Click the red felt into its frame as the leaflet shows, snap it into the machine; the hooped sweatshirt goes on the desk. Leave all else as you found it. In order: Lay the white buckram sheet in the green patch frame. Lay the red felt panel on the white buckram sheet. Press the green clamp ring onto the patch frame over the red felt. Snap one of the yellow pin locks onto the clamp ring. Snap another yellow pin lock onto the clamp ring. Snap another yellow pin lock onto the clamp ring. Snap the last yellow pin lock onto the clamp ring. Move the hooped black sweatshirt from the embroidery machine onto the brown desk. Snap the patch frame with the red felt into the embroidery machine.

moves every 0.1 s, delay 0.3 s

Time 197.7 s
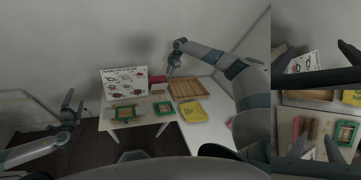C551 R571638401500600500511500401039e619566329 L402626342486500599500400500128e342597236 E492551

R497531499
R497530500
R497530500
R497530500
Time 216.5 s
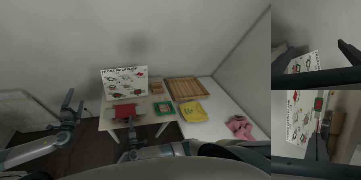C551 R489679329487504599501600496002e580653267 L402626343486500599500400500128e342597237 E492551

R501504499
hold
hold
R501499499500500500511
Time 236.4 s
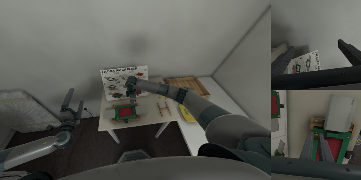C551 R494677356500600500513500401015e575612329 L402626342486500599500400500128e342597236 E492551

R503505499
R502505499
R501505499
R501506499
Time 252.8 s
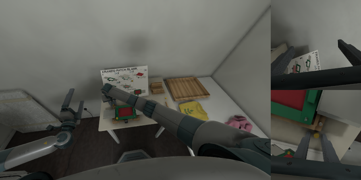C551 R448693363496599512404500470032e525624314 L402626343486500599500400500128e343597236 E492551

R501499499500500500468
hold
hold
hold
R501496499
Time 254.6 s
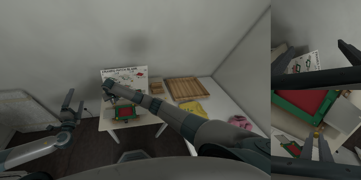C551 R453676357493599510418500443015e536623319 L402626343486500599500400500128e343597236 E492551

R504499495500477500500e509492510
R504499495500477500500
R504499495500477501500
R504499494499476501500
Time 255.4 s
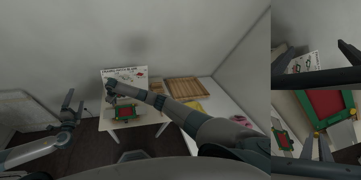C551 R455676354489599504460500408015e543619324 L402626343486500599500400500128e343597236 E492551

R504499494500477500500
R504499495500478500500
R504498495500479500500
R504499496500483500500
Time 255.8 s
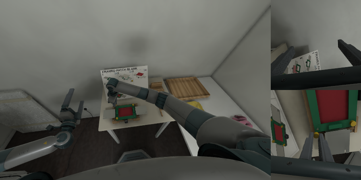C551 R455676353488599501487500401015e545617326 L402626343486500599500400500128e343597236 E492551

R503499496500488500500
hold
R501498499500497500500
R501499499
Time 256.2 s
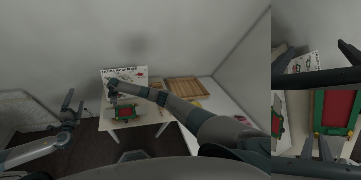C551 R456676351488599498510500400015e546615328 L402626343486500599500400500128e343597236 E492551

hold
hold
R502500499
R502502499
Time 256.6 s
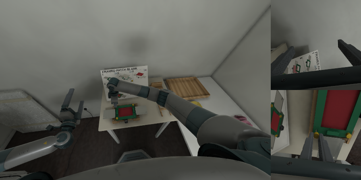C551 R457676351489599498514500401015e546615328 L402626342486500599500400500128e343597236 E492551

R503504500
R503506500
R503506500
R503506499
R502506499
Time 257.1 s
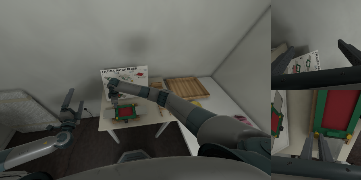C551 R457678351489599498514499401015e546615328 L402626343486500599500400500128e343597236 E492551

R501505499
R501505499
R501505499
R501505499
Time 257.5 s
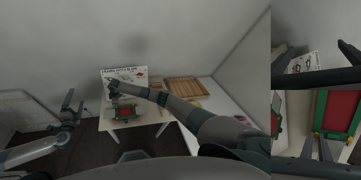C551 R457680351489599498514499401015e546616327 L402626343486500599500400500128e343597236 E492551

R501504499
hold
hold
hold
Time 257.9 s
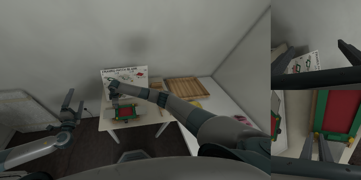C551 R457682351489599498514499401015e546617326 L402626343486500599500400500128e343597236 E492551

hold
R501501499
R501504499
R501507499
R501510499
R501513499
R501515499
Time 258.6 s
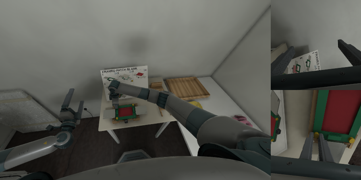C551 R457682352488599498514500401015e546617327 L402626343486500599500400500128e342597236 E492551

R502516499
hold
hold
R501505500500500500517
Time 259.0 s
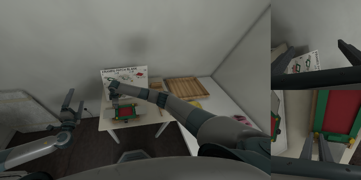C551 R457683353488599498514500401015e545617327 L402626343486500599500400500128e342597237 E492551

R501508499
hold
R501504498
R501502498
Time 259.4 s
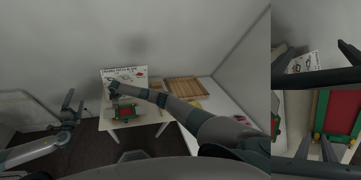C551 R457683352489599498514499401032e545617326 L402626343486500599500400500128e342597236 E492551

R501499498
R503488499
R509477500
R528474505
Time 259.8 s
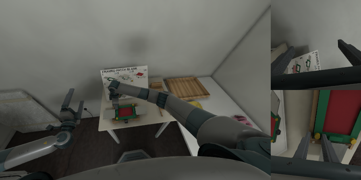C551 R457683352489599498514500401032e545617326 L402626343486500599500400500128e342597236 E492551

R548482510500500499500
R563492515
R569496517500500498500
R570499517500500498500
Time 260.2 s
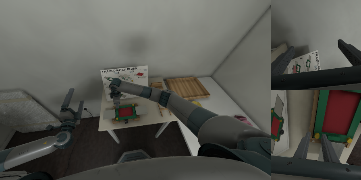C551 R465677353489599499514500401032e554616328 L402626342486500599500400500128e343597236 E492551

R570500516500500498500
R570500516500500498500
R570500517500500498500
R570499517500500498500
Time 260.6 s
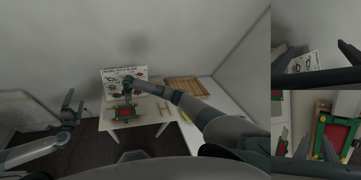C551 R487676359491600499514500401032e572614328 L402626342486500599500400500128e342597236 E492551

R570500517500500497500
R570499517
R570500516500500498500
R571500517500500498500
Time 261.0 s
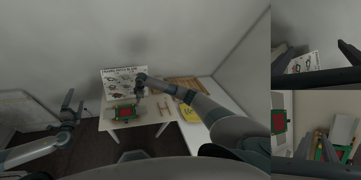C551 R513676365493600499514500401032e590611325 L402626342486500599500400500128e342597236 E492551

R571500517501500498500
R570499517501501497500
R570499516
R569499516500500498500
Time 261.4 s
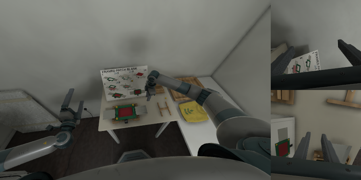C551 R534676370495600499514500401032e606606321 L402626342486500599500400500128e342597236 E492551

R570501516500500498500
R568505516e527484488
R563511515501500498500
R551515512
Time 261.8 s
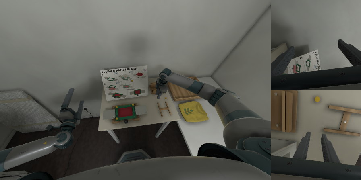C551 R560677377498600499513499401032e618601316 L402626343486500599500400500128e342597236 E492551

R536517508
R521513504
hold
hold
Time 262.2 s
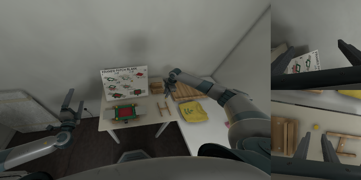C551 R575681380499600500513500401032e624598312 L402626343486500599500400500128e342597236 E492551

hold
hold
hold
hold
R499499499
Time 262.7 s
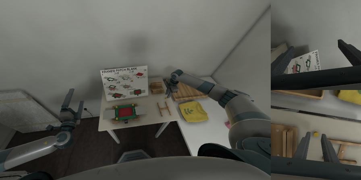C551 R577683381499600500514500401032e624598311 L402626343486500599500400500128e342597236 E492551

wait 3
R498510499
R496521498
R496528498500500499500
R498525499
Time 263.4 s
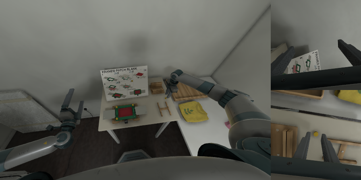C551 R577683381500600500514500401032e624599312 L402626343486500599500400500128e342597236 E492551

R500516499
R500507499500500500500
R501501499
hold
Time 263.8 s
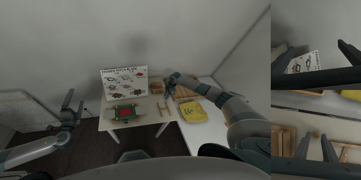C551 R576692381500600500513500401032e621603312 L402626343486500599500400500128e342597236 E492551

hold
hold
R500499499500500500468
hold
hold
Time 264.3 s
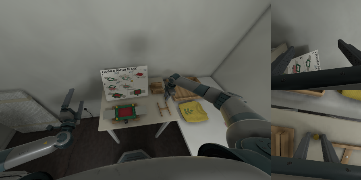C551 R576693381500600500514500401032e621603312 L402626343486500599500400500128e342597236 E492551

hold
R500497499
R500486499
R500473499
R496460496
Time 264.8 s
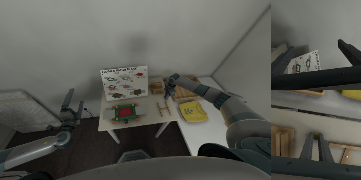C551 R576693381500600499514499401015e621603312 L402626343486500599500400500128e342597236 E492551

R489455491
R474464482
R460479473
R449492466
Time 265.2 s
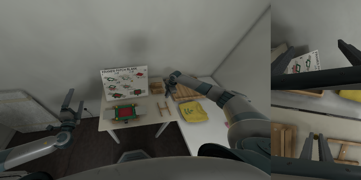C551 R575682380500600500513500401015e624599312 L402626342486500599500400500128e342597236 E492551

R446498463
R445499463
R445499463e479514508
R445499463
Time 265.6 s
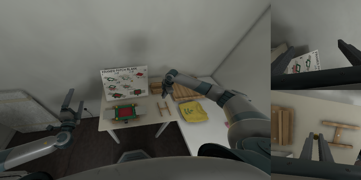C551 R560677370501600500514500401015e622601313 L402626343486500599500400500128e342597236 E492551

R445499463
R445499463
R446500463
R446500463
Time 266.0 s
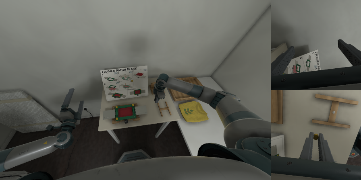C551 R541677359500600500513500401015e614606315 L402626343486500599500400500128e342597236 E492551

R446499463
R445499463
R446499463
R448499464
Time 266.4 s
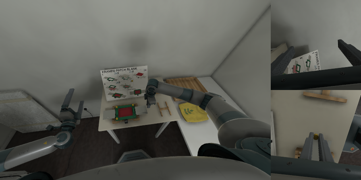C551 R523677347500600500513500401015e602613318 L402626343486500599500400500128e342597236 E492551

R451499467
R460499473
R471500480
R484500487
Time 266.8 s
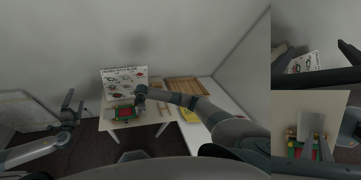C551 R505677335500600500513500401015e587619320 L402626343486500599500400500128e342597236 E492551

hold
hold
hold
hold
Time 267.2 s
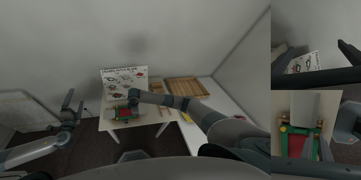C551 R497677330500600500513500401015e580622320 L402626343486500599500400500128e343597236 E492551

hold
R501499500501500500500
hold
R502501499
R503503498
R504506498
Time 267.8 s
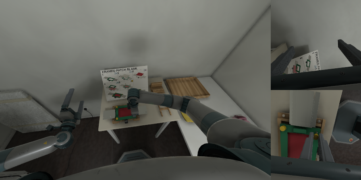C551 R497677330500600500514500401015e580622320 L402626343486500599500400500128e342597236 E492551

R504506498
R503506498
R502506498
R502506499
